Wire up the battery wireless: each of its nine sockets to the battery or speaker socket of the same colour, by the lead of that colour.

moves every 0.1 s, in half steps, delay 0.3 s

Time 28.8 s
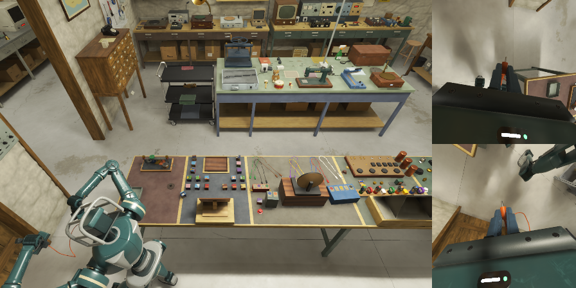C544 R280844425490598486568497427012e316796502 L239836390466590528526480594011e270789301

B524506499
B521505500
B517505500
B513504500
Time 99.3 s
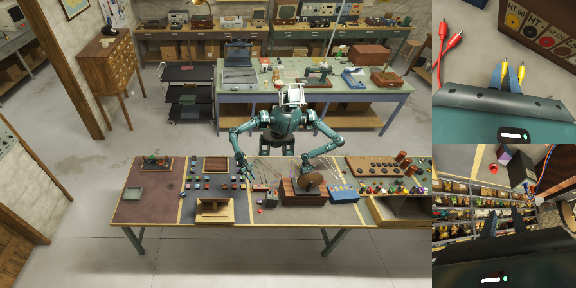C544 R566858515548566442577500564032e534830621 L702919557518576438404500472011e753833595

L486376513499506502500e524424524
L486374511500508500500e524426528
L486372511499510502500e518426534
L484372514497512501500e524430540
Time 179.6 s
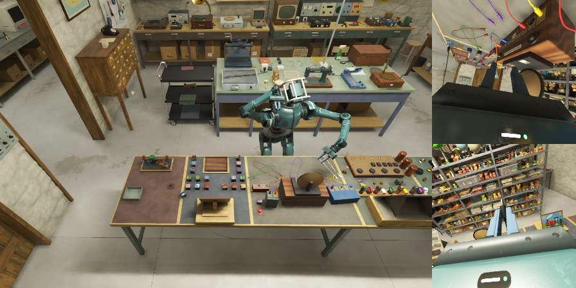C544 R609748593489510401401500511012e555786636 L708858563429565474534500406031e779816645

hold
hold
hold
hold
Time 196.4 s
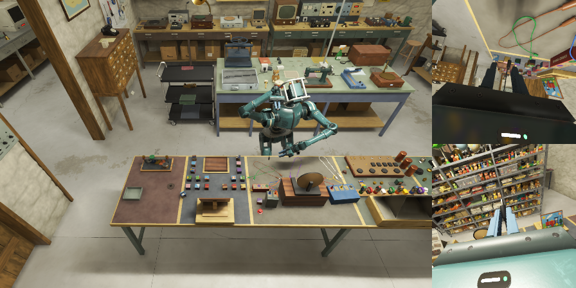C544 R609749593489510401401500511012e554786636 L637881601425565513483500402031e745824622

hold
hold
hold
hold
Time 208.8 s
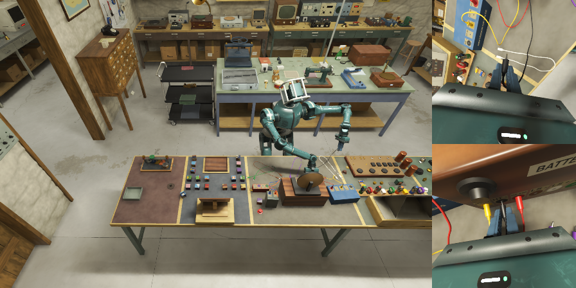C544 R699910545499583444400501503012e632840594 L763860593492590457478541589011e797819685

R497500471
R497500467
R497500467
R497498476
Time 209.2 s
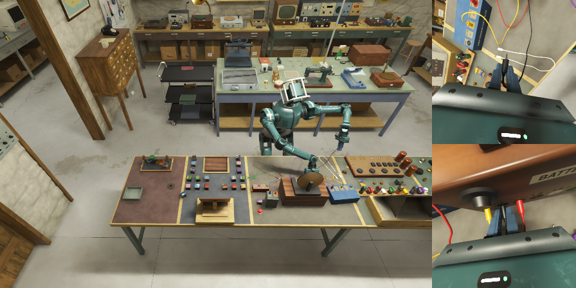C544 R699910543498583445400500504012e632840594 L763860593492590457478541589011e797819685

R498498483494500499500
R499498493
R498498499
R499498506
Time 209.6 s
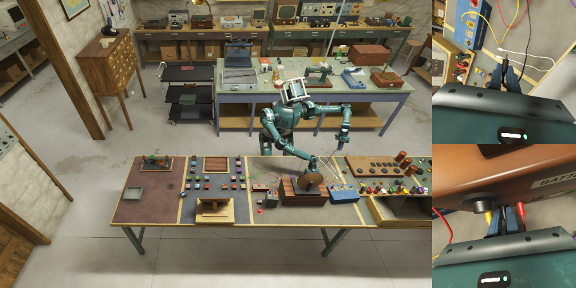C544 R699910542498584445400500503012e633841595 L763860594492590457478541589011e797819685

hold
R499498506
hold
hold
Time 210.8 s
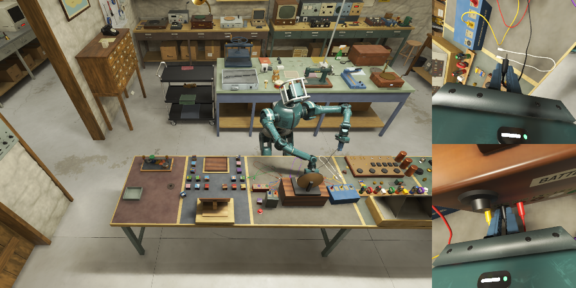C544 R699910542499582443400501503012e632841594 L763860593492590457478541589011e797819685

R500500500500500500511
hold
hold
hold
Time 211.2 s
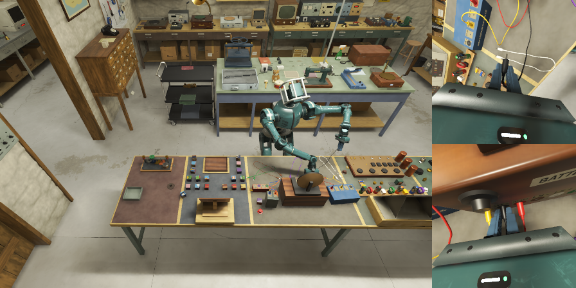C544 R699910542499582443400501503012e632841594 L763860593492590457478541589011e797819685

R500496504 L501502498499502497500
R499480515 L505506487498510490500
R500462527 L508510472498518483500
R499442540 L511516452497528471500
R499424549 L517524432493538461500
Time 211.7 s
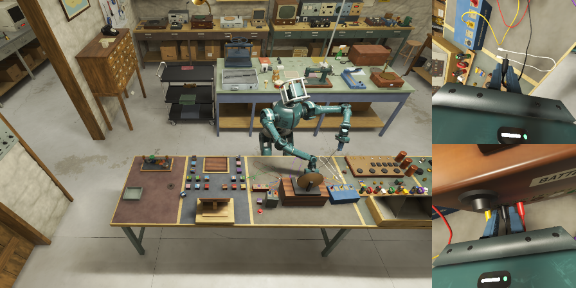C544 R699910543499582443400501503023e632840594 L763860593493590457479541589011e797819685

R497414553 L517528419494542456500
R489412551502498501509 L519530411493544453500
R460422538505492498500 L521532403494544452500e471494426
R430436527510488494500 L521532398494544452500e466496426
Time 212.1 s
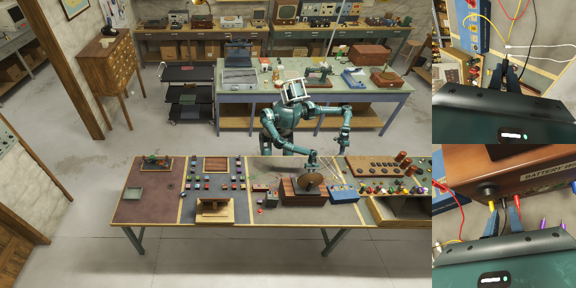C544 R699898551500582443400501503023e628833592 L766864583502589455507545589011e795818676

R412444517513486493500 L519530397492546451500e464506430
R410448516512484495500 L519530399493546453500e463514436
R410448516510484494500 L520528405493546453500e462514439
R411448515510484494500 L518526410493546453500
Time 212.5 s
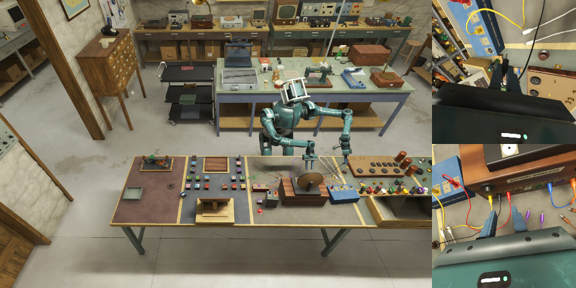C544 R691881560504584445400504497032e615823591 L770871562517584448550538578011e789817660

R415450512510484494500 L514524417493544453500
R424454512510486494500 L514528426493540458500
R441466510507488495500e426492534 L512540443493526474500
R458476507505492496500e452490527 L511546461498512487500
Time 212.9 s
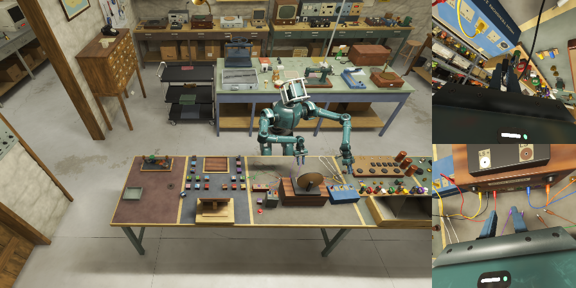C544 R672869563515587453401509486032e589818594 L774878541525573437583517553011e781820646

R478486504504496497500e471494517 L509534478
R488494501503498499500e487502507 L506520489
L502508496
R497500501
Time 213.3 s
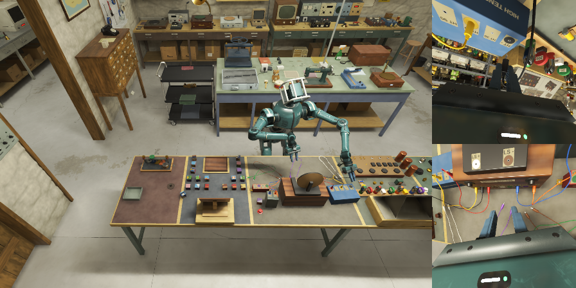C544 R658861566523588459404514478032e572816601 L776886528526565429594500534011e773827638

L500500500
hold
hold
hold
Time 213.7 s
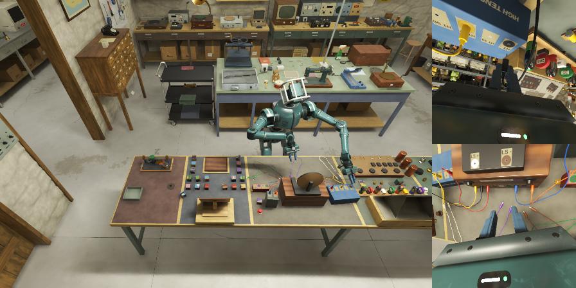C544 R657860566523589460404515477032e570817602 L777889527526565429594499534011e772829636

hold
hold
L499500502
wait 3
L503508499
L504518497
L502522496
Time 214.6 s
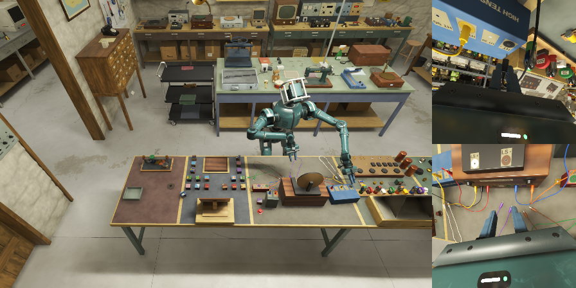C544 R657860566523589460404515477032e570817602 L777889527526565429594499534011e772829637

L500520496
L501518498
L500516500
L500512500
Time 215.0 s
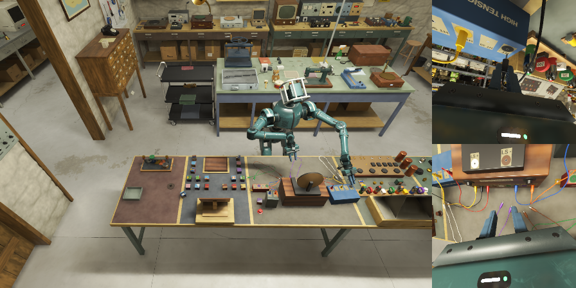C544 R657860566523589460404515477032e570817602 L778892526526565429594499534011e771831636

L498510499
hold
hold
L500500500
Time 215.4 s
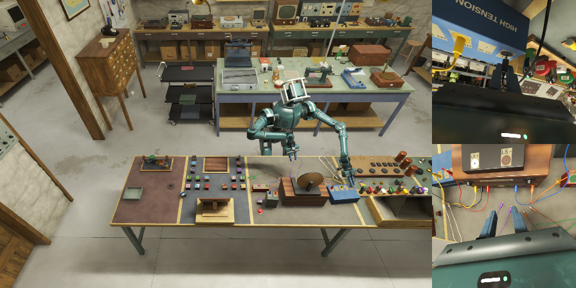C544 R657860566523589460404515477032e570817602 L778895526526565429594499534011e770833635

L500492500
L501490498
L502494496501500498500
L500502496
L499510497
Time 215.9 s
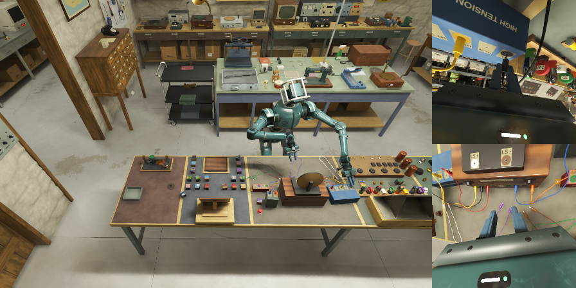C544 R657861566523589460404515477032e570817602 L778894526526565429594499534011e770832635

L500512500
L502510501
hold
L500504500
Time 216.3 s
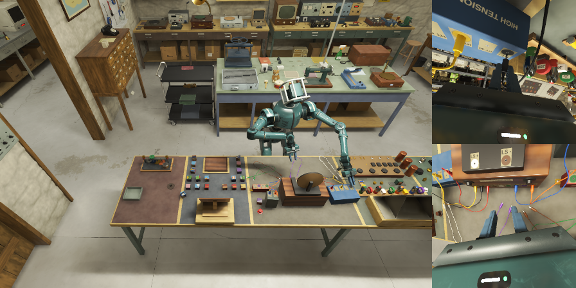C544 R657860566523589460404515477032e570817602 L778895525527566429594499534011e769833635

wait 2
L500510500
L500518500
L500524500
L500526500
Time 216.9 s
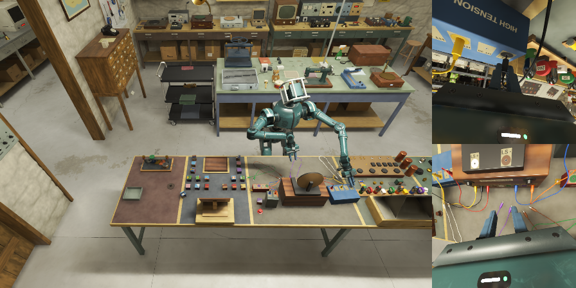C544 R657860566523589460404515477032e570817602 L778895525527565429594498534011e769833634

L500532500
L500536500
L500536500
hold
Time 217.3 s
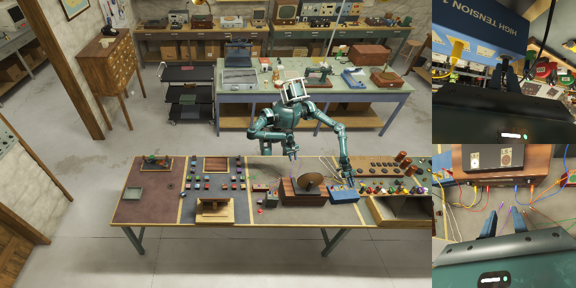C544 R656860566523589460404515477032e570816602 L778897525527565429594499534011e769835634

L499520502
L499510502
L499502502
L500496500
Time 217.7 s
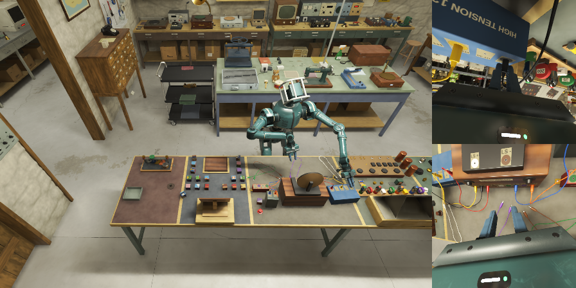C544 R656860567523588460404515477032e570817602 L778898525527564428594499534011e768836634

hold
hold
L499494502500500500511
hold
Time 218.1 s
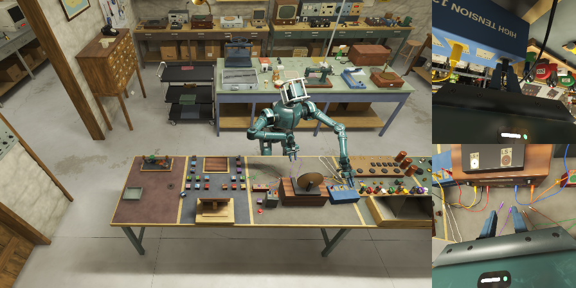C544 R657861566523589460404515477032e570817602 L778898525527565429594499534011e769835634

hold
hold
R497502501 L501498503
R486508502499504502500 L495482518
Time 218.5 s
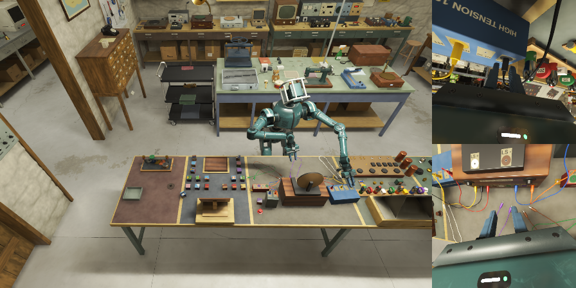C544 R657860566523589460404515477032e570817602 L778897526526565429594499534022e769834634

R469518504500510504500 L488462536
R448530509500518504500 L479440557
R428542512499524506500 L474426572501498503500
R416550515498526508500 L479432575502488514500
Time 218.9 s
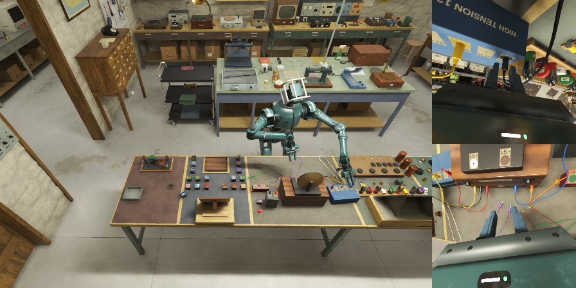C544 R655861566522589459403514478032e569817603 L777896527526566429594499534022e771833636

R411552515496524507500 L494454567503476524509
R409554516496524507500 L513490549506464537500
R409554516496524507500e447520549 L524516533506456546500
R410554516496524507500e451520551 L530528525506454548500
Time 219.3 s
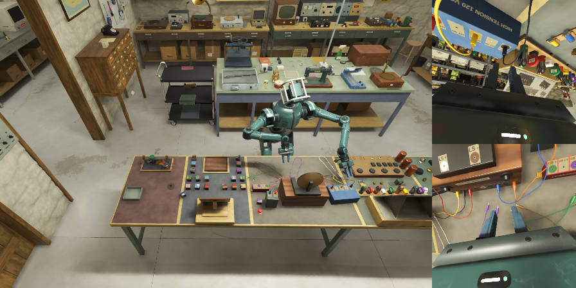C544 R641870569511589456401510494032e561821608 L773882541526567430593503537022e782823647

R410554516495524506500e454522555 L530526525506454548500
R409556516495524506500 L529526526506454548500
R410552516495524506500 L529526526506456548500
R410552516494524508500 L530526525505456547500
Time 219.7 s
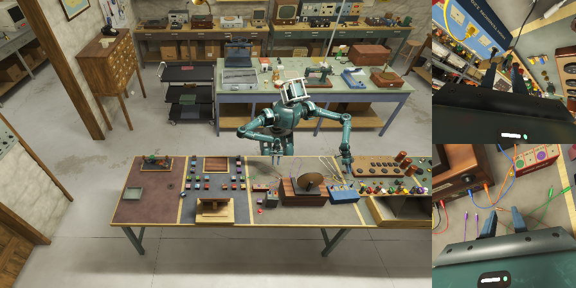C544 R621881572499588452401505512032e550826619 L777883550523577441572527564031e785823652

R409554514492526507500 L530526525506454546500
R421556509493524505500 L526524523507454547500
R438554502493518505500 L525520522506456546500
R464548495495510504500 L520518517503464538500
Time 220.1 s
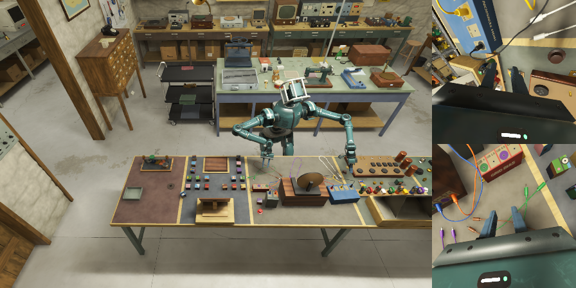C544 R601893576485585450405501530032e541831632 L784888556511586451533544584031e788827656

R484538492 L516512513503474529500
R496526491 L510508507502484517500
R498516495 L504504505503490508500
L501502503501496503500
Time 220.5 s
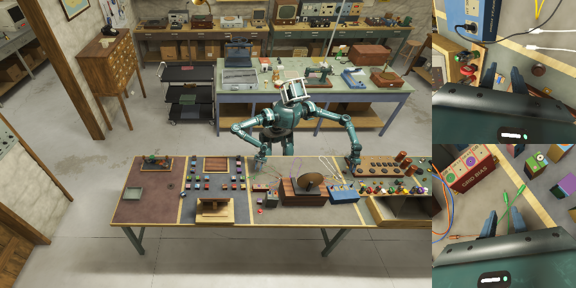C544 R587905576475582448410500543032e539833637 L789893560497590456490544589031e789831658

R500502500
hold
hold
R493512487
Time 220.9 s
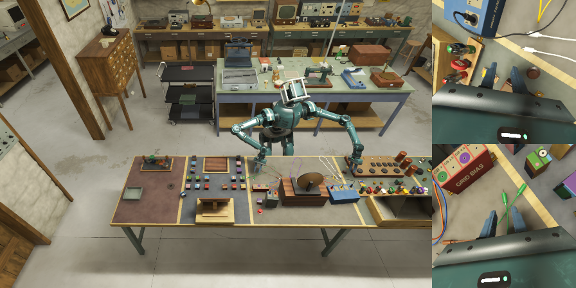C544 R586909575475582448410500543032e539833636 L790894561492590457478541589031e790832659

R484526474
R477538466
R476542463
R482536470
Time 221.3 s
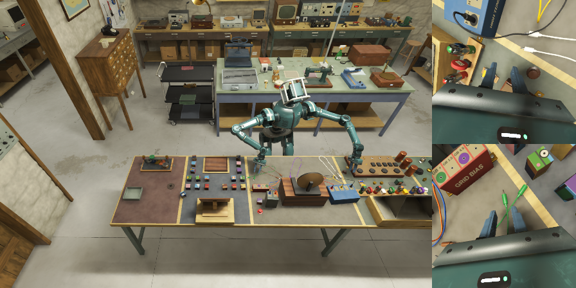C544 R585911573475582448410500543032e540834635 L790894561492590457478541589031e790832659

R488528480e508502484
R496516491e506498488
R497512496
R499514497501500498468
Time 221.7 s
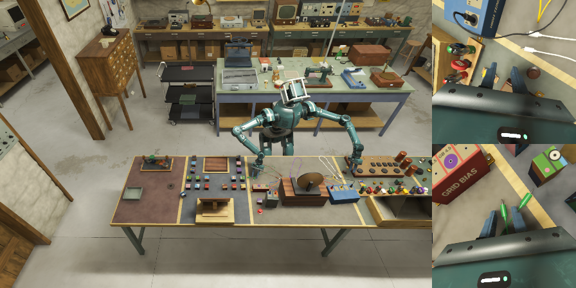C544 R581919566475582448410500543032e541835632 L790894561493590457478541589031e790832659

hold
hold
hold
hold
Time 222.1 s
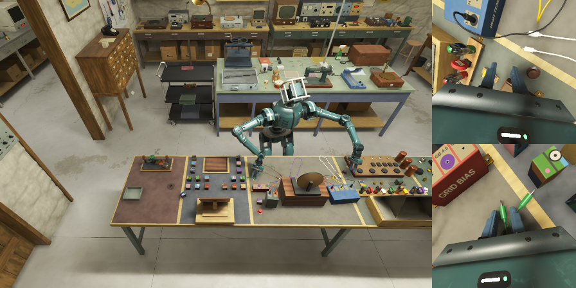C544 R580919566474582448410499544022e542835630 L790894562492590456478541589031e790832659

hold
hold
hold
R509490500 L494500499500504500500
R510462503500498496500 L484500501498508499500
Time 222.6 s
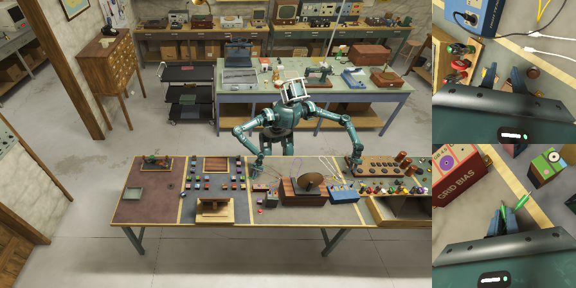C544 R580919566473581448410498544012e542835630 L790894562492590457478541589031e790832659

R507424504496498498500 L472500506496514498500
R508394506496496500500 L463498510496518495500e507490513
R511380506496496500500 L450500510494524495500
R512376504494494499500 L441500510492530494500
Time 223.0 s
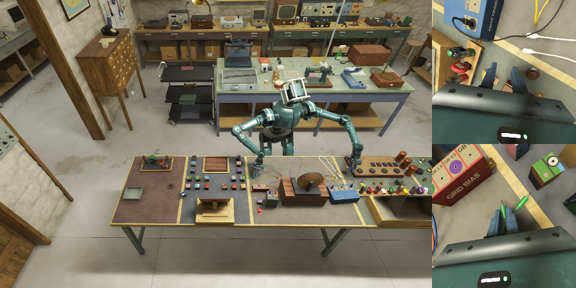C544 R581916566475582448410500543012e541834632 L789894561492590456481542589031e790832660

R512376504493494501500 L434500513492532494500
R513376505493494501500 L434498515492532494500
R515376506491492500500 L432500514492532494500
R515376506491492500500 L429500515492532494500
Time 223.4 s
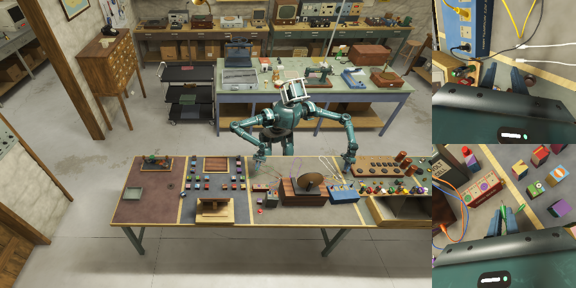C544 R583888567478579443408502539012e537831642 L777894564486588454502547588031e791831662

R515378506491492500500 L429500515494530495500
R519378507489490499500 L432500514494530495500
R522380509487490500500 L432500514492530494500
R525376508486488502500 L431500516493532492500e497494492
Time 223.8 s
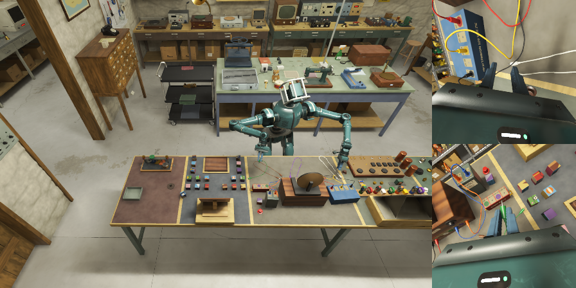C544 R586864569481576438406504534012e535829646 L763894567481586453523551583031e792831664

R528378510484486501500e513474475 L433500517494530495500
R533380515482484500500e512466477 L431500516492530494500
R540382519477482501500 L433500517492530494500
R549386523472480501500 L431500516492530494500
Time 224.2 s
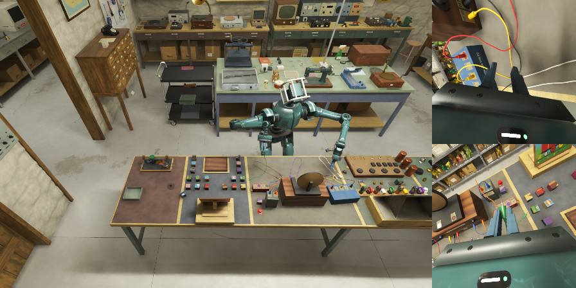C544 R592833571488569429403507524012e537826642 L746894571473584453547554570031e792831663

R561390530465476502500 L431500516492532494500
R570392534459472501500 L431500516493532492500
R567392535460472504500 L433498517493532492500
R559388530462476503500e523456482 L435500516492532494500
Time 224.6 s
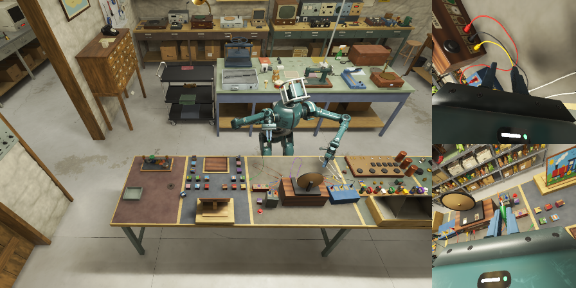C544 R601807576498554416401509508012e540818637 L731894575467583455564555554031e790831660

R551382527465480502500e523450485 L441500514494530495500
R545380526469482504500e529448483 L448500513496526495500
R538380522474486502500e532448483 L459500510496520495500
R530384516478490502500e535448484 L469500508495516497500
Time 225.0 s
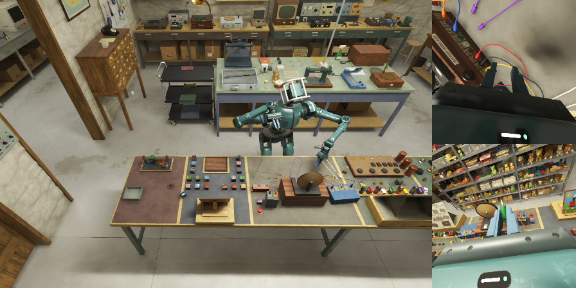C544 R615783583515527405401506487012e544810632 L716893578461583459578553534031e788831655

R516402508486494502500e531456489 L479500505496510498500
R505426503e523464494 L485500503498508499500
R500456500 L490500502
R498478499 L496500500500502500500
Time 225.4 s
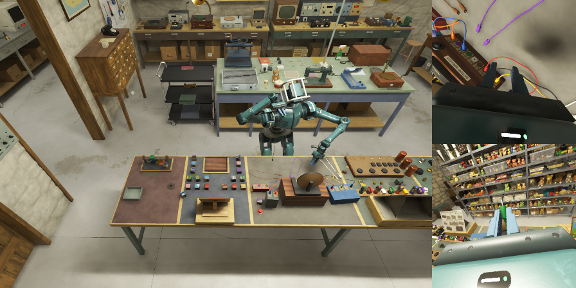C544 R623757588523511403403500477012e551798628 L708893580458582462583552520031e785831651

R498490499 L497500501
hold
hold
hold
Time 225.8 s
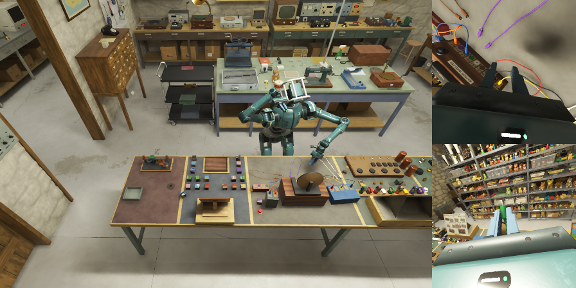C544 R623748588524510403403500476012e555792628 L706893581457582463584551517031e784831650

hold
hold
hold
hold
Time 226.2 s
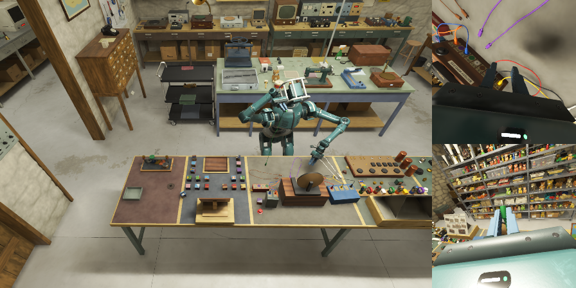C544 R623748588524510403403500476012e555792628 L706893581457582463584551517031e784831650

hold
hold
hold
hold
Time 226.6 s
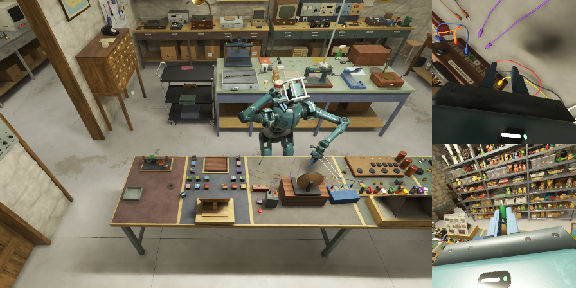C544 R623748588524510403403500476012e555792628 L706893581457582463584551517031e784831650

hold
hold
hold
hold
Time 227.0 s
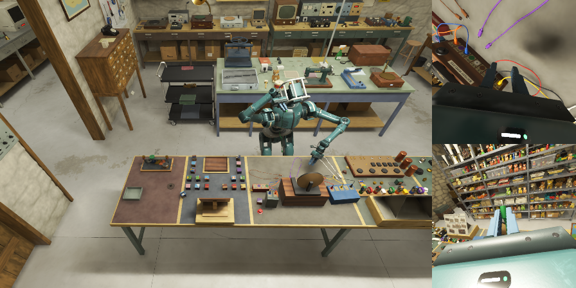C544 R623748588524510403403500476012e555792628 L706893581457582463584551517031e784831650

hold
hold
hold
hold
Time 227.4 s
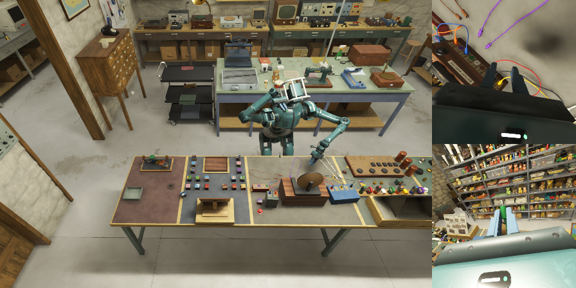C544 R623748588524510403403500476012e555792628 L706893581457582463584551517031e784831650

hold
hold
hold
hold
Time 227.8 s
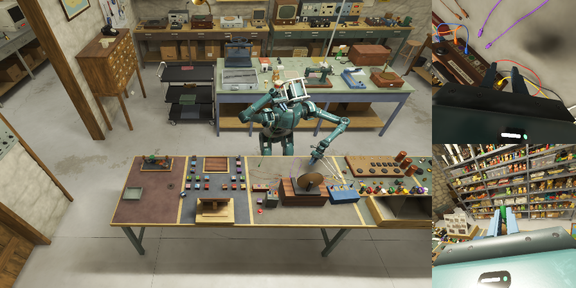C544 R623748588524510403403500476012e555792628 L706893581457582463584551517031e784831650

hold
hold
hold
hold
